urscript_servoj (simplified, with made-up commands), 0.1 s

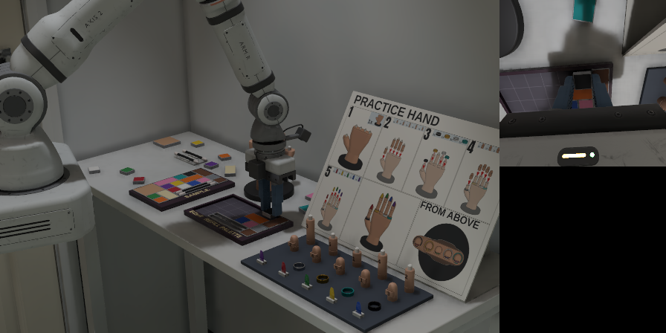R joints 4 45 112 1 22 -23, 546 -36 35, 0 1 -100, 31 -95 0, 27. Torso joints 522. Base. Camera -34 -1532 737, 31 88 -35, 94 -35 -4
servoj([0.0760, 0.7920, 1.9602, 0.0145, 0.3888, -0.3996])
rq_move(192)
set_torso([0.522])
set_base([0.000, 0.000, 0.0000])

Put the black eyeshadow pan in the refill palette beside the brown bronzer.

servoj([0.0773, 0.8043, 1.9573, 0.0149, 0.3791, -0.4018])
rq_move(197)
